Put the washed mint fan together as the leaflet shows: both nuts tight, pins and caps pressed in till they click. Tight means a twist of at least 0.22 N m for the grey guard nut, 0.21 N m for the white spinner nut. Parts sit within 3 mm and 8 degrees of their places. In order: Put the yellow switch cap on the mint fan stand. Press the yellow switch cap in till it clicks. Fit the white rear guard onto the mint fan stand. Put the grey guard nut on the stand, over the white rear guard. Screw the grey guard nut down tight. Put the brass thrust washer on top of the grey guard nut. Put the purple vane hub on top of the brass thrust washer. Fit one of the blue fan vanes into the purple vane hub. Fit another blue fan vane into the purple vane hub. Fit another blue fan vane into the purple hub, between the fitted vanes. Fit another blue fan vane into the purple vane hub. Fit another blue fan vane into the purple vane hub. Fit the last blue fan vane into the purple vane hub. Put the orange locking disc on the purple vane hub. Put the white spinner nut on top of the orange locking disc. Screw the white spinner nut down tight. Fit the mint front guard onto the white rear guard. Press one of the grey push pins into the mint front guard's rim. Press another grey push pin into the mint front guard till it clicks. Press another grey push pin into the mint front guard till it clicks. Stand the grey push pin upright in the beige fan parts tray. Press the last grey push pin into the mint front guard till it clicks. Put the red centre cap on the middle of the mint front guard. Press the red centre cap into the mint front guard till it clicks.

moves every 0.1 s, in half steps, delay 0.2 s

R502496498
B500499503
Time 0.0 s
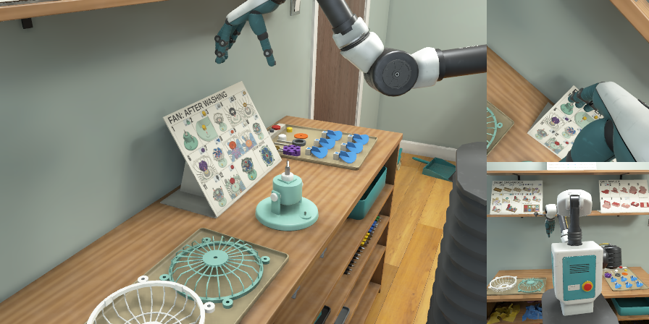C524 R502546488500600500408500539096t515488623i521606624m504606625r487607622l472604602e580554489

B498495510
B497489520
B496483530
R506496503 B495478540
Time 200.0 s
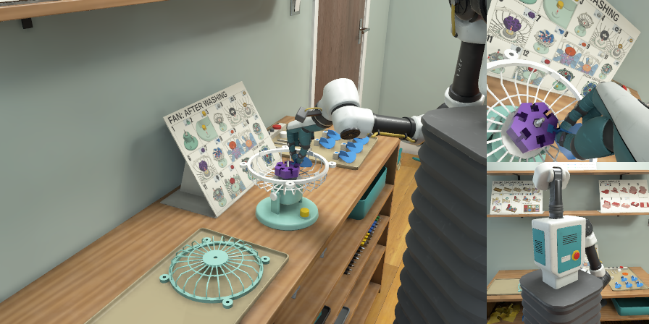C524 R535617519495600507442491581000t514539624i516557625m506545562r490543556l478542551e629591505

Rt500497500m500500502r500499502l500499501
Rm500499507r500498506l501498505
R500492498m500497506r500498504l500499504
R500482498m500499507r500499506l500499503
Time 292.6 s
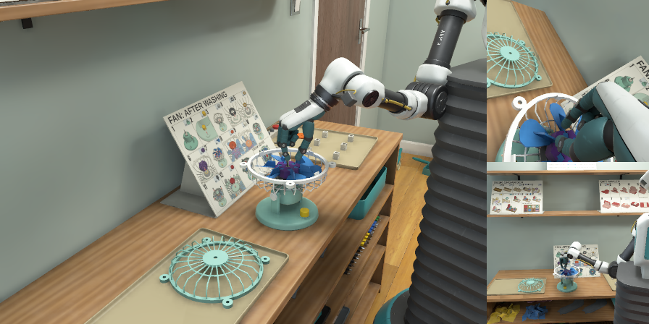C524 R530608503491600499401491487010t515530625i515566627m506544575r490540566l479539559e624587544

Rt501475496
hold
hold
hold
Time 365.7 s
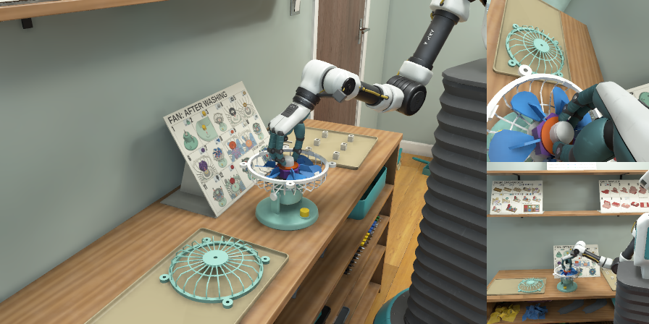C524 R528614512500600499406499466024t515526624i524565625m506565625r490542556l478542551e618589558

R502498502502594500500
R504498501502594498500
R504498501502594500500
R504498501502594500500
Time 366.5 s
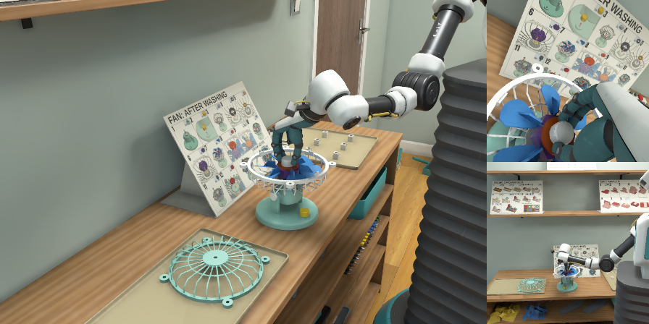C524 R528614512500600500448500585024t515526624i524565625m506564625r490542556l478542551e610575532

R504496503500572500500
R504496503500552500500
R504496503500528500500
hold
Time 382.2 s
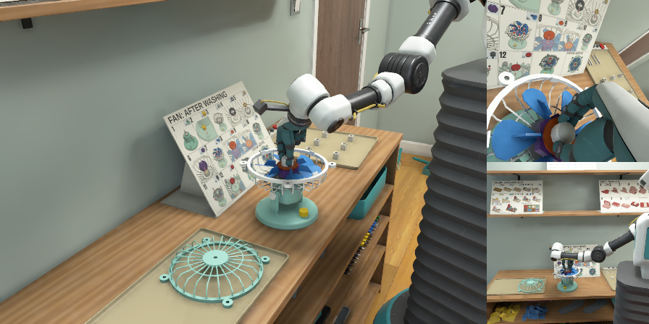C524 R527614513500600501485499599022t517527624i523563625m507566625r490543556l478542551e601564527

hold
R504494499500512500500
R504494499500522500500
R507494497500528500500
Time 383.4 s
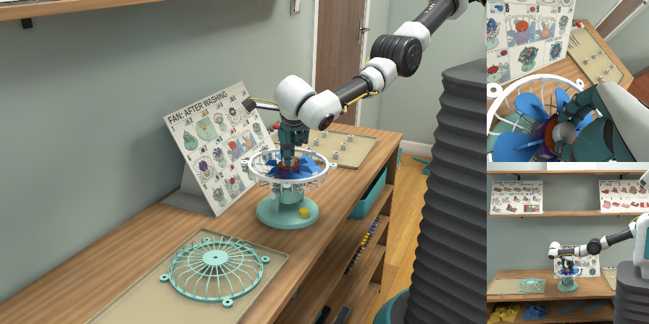C524 R527614513500600501512499599022t513528624i524563625m504567626r490543556l478542551e594552524

Rt508520494i498491497m501486495
Rt503507498i499497499m500495498
Rt500499500i500501500m500501500
Rt500497500i500503500m499503500
Rt501495500i500505500m499504500
R504496499t502494500i499508500m501506499r500500503l500498504
Rt502496500i499508500m502503499r500499504l500499503
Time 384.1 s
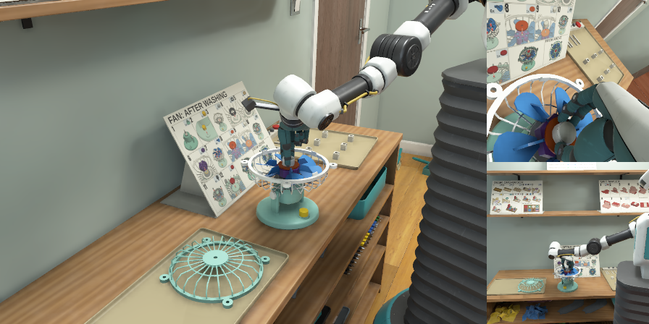C524 R527614513500600501513499599028t513525624i525566625m504570626r490543556l478542551e594552524

Rt501499500i499504500m502500499r500498507l501498506
R504496501i500500501m501499500r500499504l501499504
R504486501i500499500r500501503l501499504
R504478501r500500502
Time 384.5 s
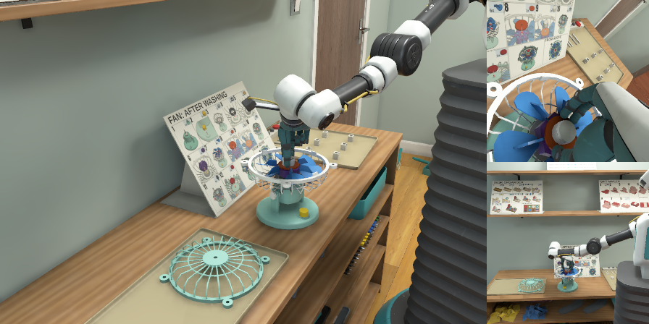C524 R527614513500600500513500599037t514521624i524573626m506573625r490541562l479539557e594552524

R504472501t501500500r500500502l500500502
R504470501
R504466501r500499501
R504466501r500499501
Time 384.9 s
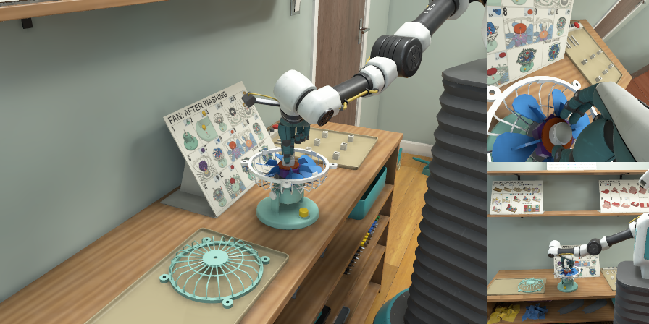C524 R527610513500600500513500599037t515521624i524572625m506573625r490541565l479539559e595553524

R502476500
hold
hold
R504496501
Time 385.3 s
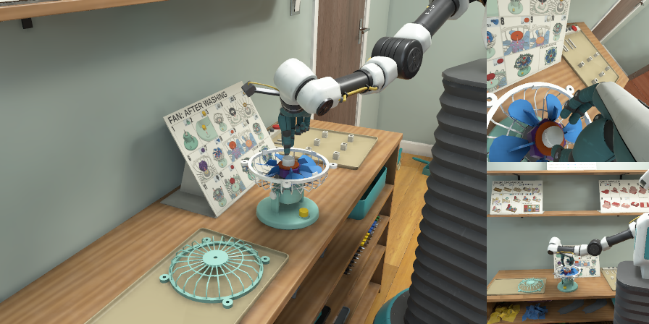C524 R527605513500600500513500599037t515521624i524572625m506573625r490540566l478539560e595554525

hold
hold
hold
hold
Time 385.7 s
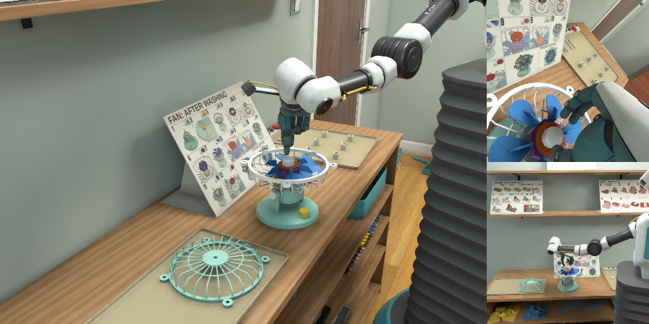C524 R527605513500600500513500599037t515521624i524572625m506573625r490540566l478539560e595554525

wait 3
Rt500498501i500503500
Rt500485502i500518499m500510500r500500506l501500501
Rt497466498i499538493m500528497r498507527l501500515
Rt498455488i498545486m499544490r496544547l497521540
Rt499462483i498536483m498540486r499578534l492563537
Rt499477485i498520488m498524489r499578508l489582506
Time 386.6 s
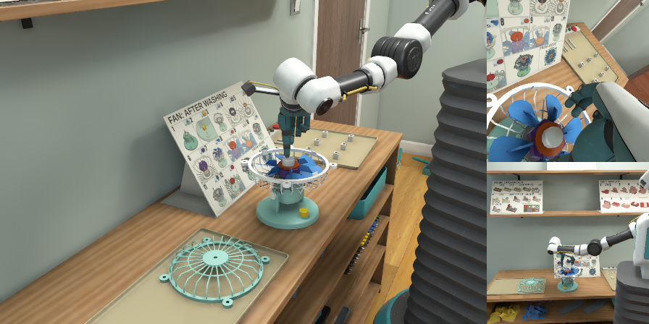C524 R527605513500600500513500599096t513480619i522617616m505610620r490565609l477548593e595554525

Rt502489490m499514491r499541493l495557486
Rt502495495r500516492l500522485
Rr499507496l500508491
R502496502500492500500t501508507i500488509m500489509r499497504l502497503
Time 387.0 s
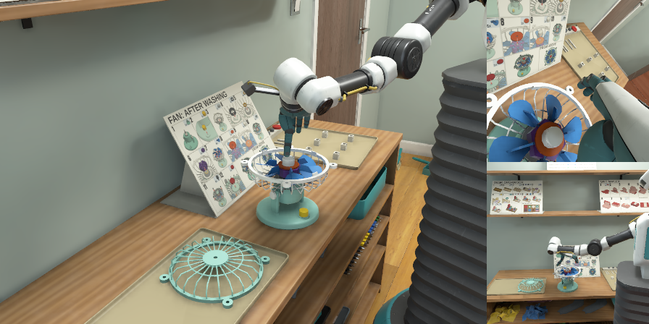C524 R527605513500600500513500599096t515464606i521630607m504630608r488627607l470621588e595554525

R495496505500480498500t500511509i500495504m500497503r500496504l501498502
R488498508499464494500t500511507i500494503m500497501r500495504l501498503
R481498513500450492500t500501501i500497503m500495504r500495504l500497503
R477500514502440490500t500498499i500498502m500496503r500495504
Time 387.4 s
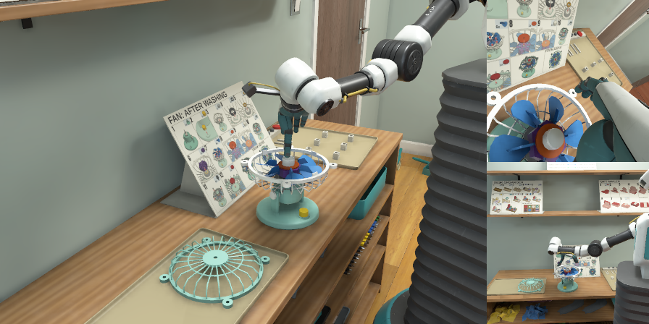C524 R526605514502600500499500600096t515474614i521622612m504625612r488624610l471619591e596557526

R475500514503436493500t500498499i500498502m500496503r500496503
R473498513505434493500t500501501i500497502m500498502
R475500514505434493500t500503502m500498502
R475498514505432495500t500509504i500496502m500497501
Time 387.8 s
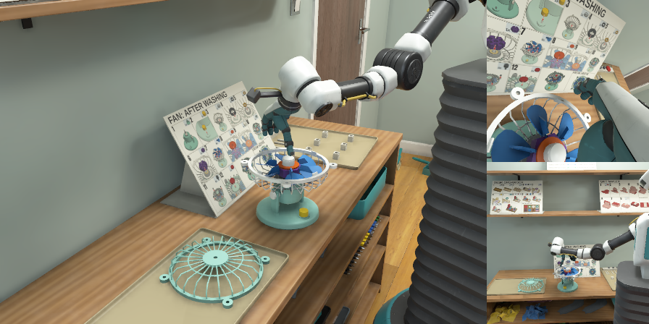C524 R520606517508600505456499590096t515473614i521619615m504620617r488619614l471615594e599564530

R475500514505432495500t501522508i500489504m500493502
R475500514507434495500t500502501i500499500m500499500
R475500514507434497500t500505502i500498501m500498501
R477500514507432497500t500488495i500506498m500504499
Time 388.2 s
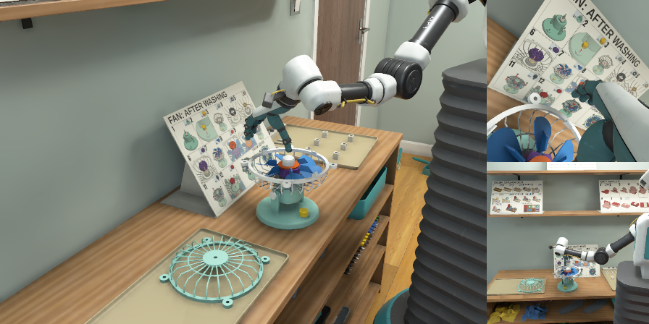C524 R514606520509599513419499558096t515487621i521611619m504615619r488619614l471615594e601571537

R477500514509432498500
R477500512510436500500
R480498510510442500500m500501500
R486498510508452500500
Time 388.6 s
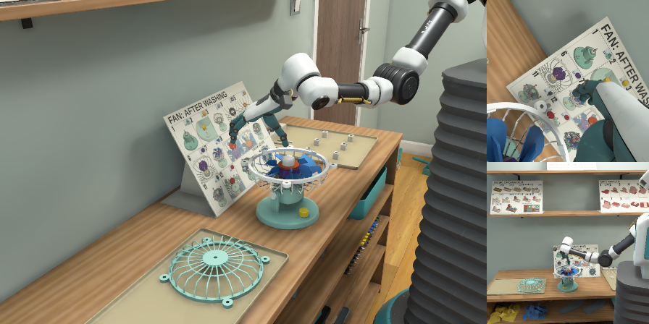C524 R508607523502598522401499514096t515476616i521617617m504618618r488619614l471615594e602576545

R488498508504464501500
R495498505502478500500
R500496502502490500500
hold
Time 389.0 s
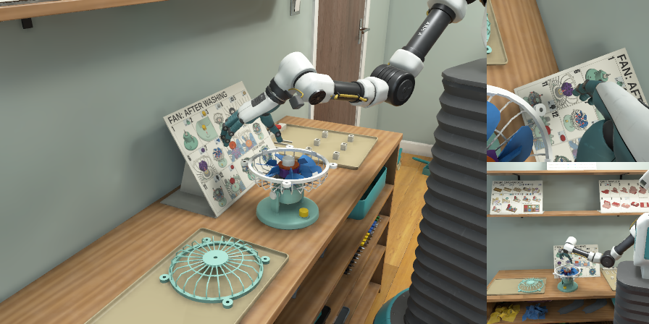C524 R505608525496597526401499486096t515476616i521617617m504619618r488619614l471615594e602578550

R504496499500500502500
hold
hold
R502496500 B502501500
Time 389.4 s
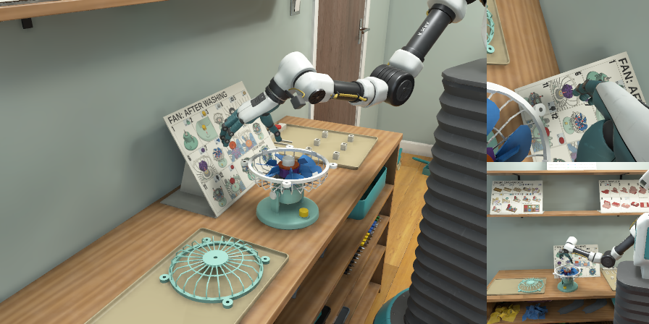C524 R505608525495596526401499485096t515476616i521617617m504619618r488619614l471615594e602578550

B507503502
B515506504
B523509506
B531511507
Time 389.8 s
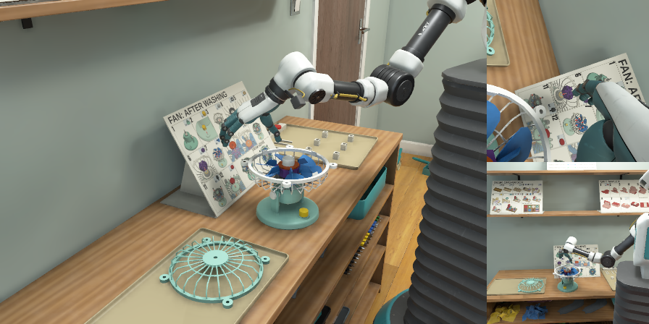C524 R504607522494597525401498485096t515476616i521617617m504619618r488619614l471615594e600578547

B536513508
B541516509
B544518510
B546518511
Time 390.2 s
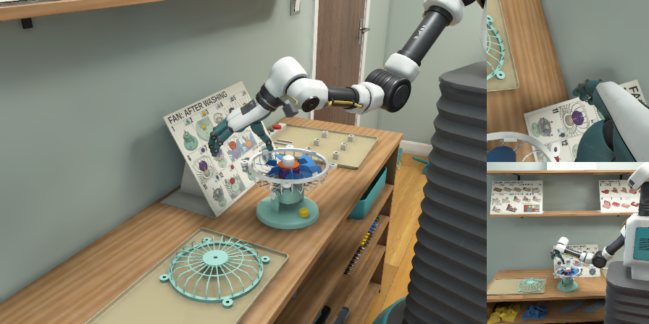C524 R496607504494597525402499482096t515476616i521617617m504619618r488619614l471615594e592578532

B546517511
B544517511
B541516510
B537515509
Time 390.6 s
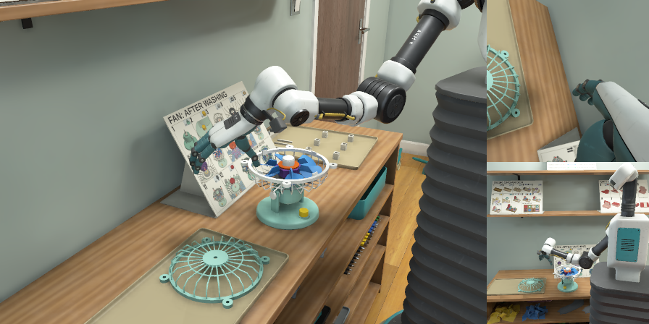C524 R487608480493596525402499479096t515476616i521617617m504619618r488619614l471615594e582578511

B531512507
B525509506
B517506504
B509504502
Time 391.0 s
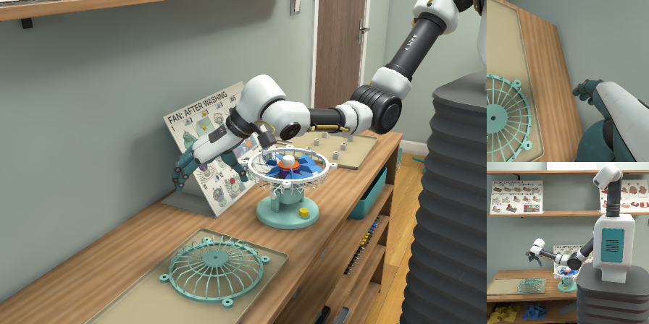C524 R481608462493596525403499477096t515476616i521617617m504619618r488619614l471615594e576578497

hold
hold
hold
hold
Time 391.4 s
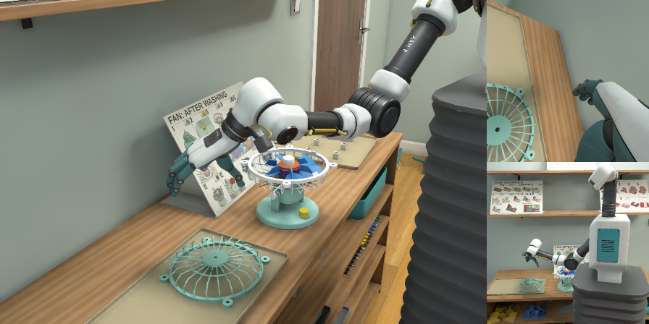C524 R480607461493597525403499477096t515476616i521617617m504619618r488619614l471615594e575578494

hold
hold
hold
hold
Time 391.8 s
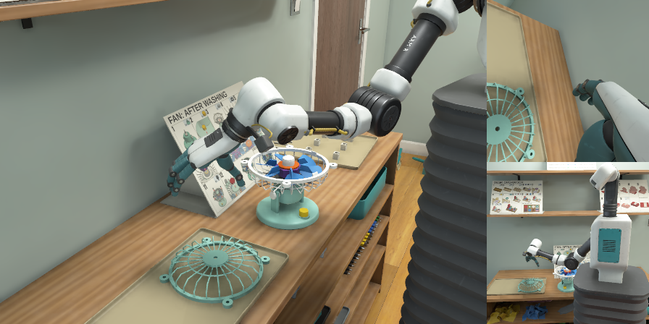C524 R480608460493596525403499477096t515476616i521617617m504619618r488619614l471615594e574578494

hold
hold
R506520489500486500500
R510546478500470500500
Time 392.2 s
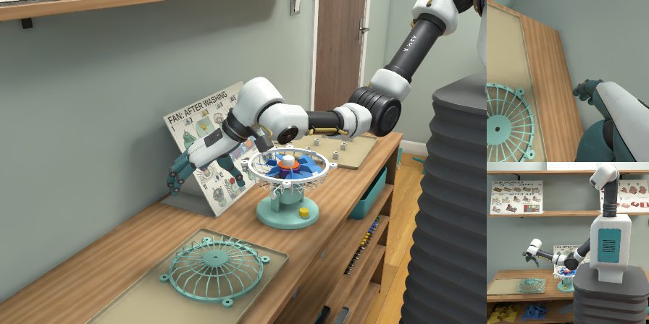C524 R480607460493597525403499477096t515476616i521617617m504619618r488619614l471615594e574578494

R516576468500456500500
R515590466500446500500
R515598472500442500500
R516594483498446502500
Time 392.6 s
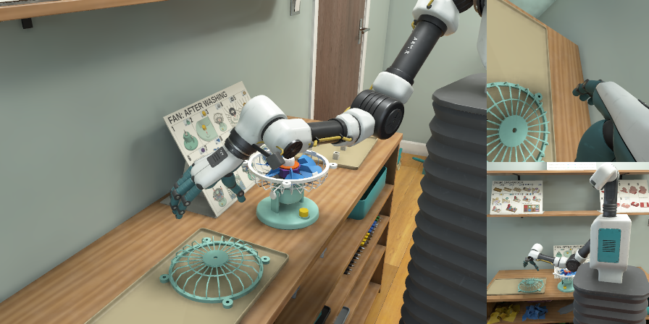C524 R482622454486596523414500450096t515476616i521617617m504619618r488619614l471615594e578581496

R514580492498460502500
R509562496498474500500
R505544497498486500500
R502532498
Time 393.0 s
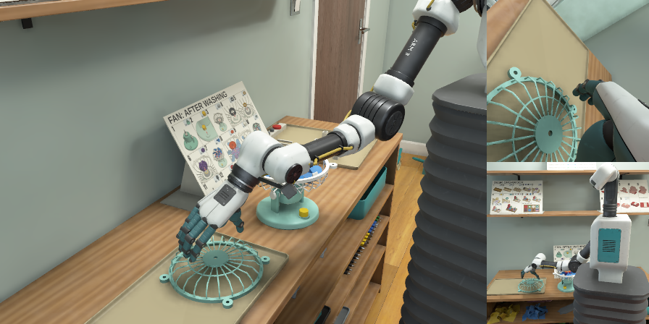C524 R484641451480597517434499425096t515476616i521617617m504619618r488619614l471615594e578582499

R502530500
R502526500
R504516501
hold
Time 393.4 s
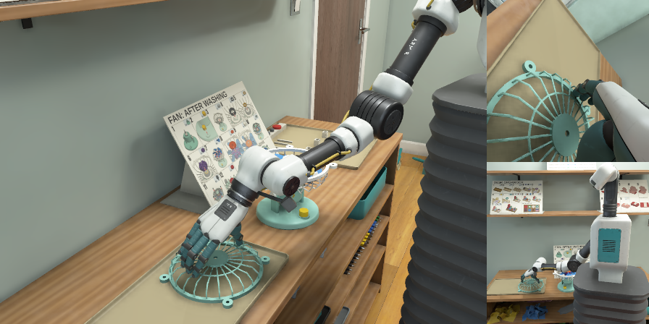C524 R484647451480597516434499425096t515476616i521617617m504619618r488619614l471615594e577581497

hold
hold
Rt501508505i500490507m500488507r500488507l501489508
Rt501512507
Ri500489506m500488506r500489505l500491506
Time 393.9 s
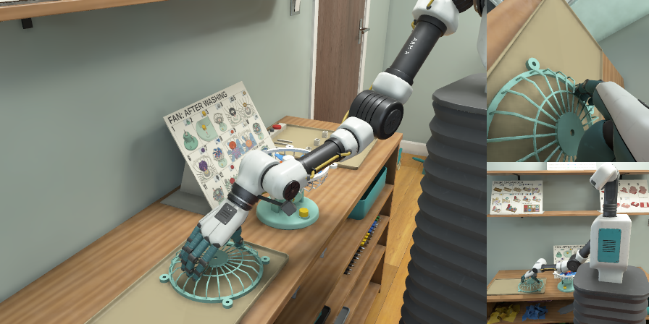C524 R484648451480597516434499425096t514476616i521616618m504616620r487616616l472612597e577581497

R504500501502500500500t501504501i500492503m500500499r500496502l500497502
Rt502509502i500490503m500500498r501500500
Rt501517505i500488504m500499499
Ri500487504m500497500r500499500
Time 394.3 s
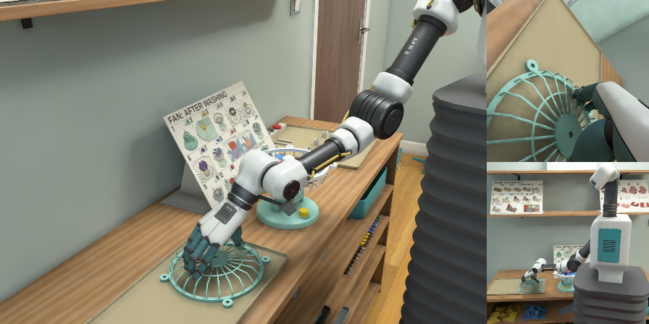C524 R484647451479597516434498425096t515477618i521614621m504612623r487608621l472604602e577581497

hold
R504498503t500514504
R502492502i500486505m500495501
R502486502
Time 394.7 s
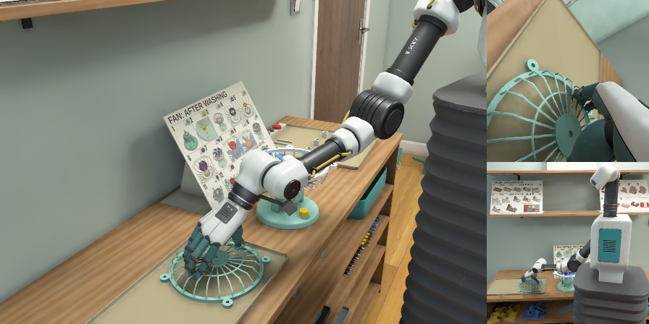C524 R484647451479597516434498425096t515480619i521614620m504613622r487608621l472604603e577581497

R502480500
R504478501t497513503
R504480501i499488504r501497501
R502478502t497508501i500489503m501498500
